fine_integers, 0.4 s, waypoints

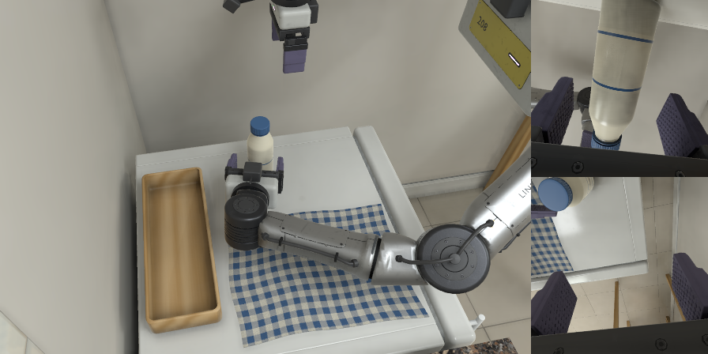R 496 -42 280, 0 0 -100, 0 -100 0, 94. L 576 71 91, -26 -93 -26, 96 -27 0, 82. Base. Camera 670 678 786, -12 -63 -77, -98 18 0
49628,-4177,27958,31407,-2,0,9400,57613,7060,9058,16258,12293,-12500,8200,0,0,0

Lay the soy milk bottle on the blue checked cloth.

49641,-4138,27970,31413,-1,6,9400,56212,2457,7842,16333,12260,-12519,6200,-6,0,0
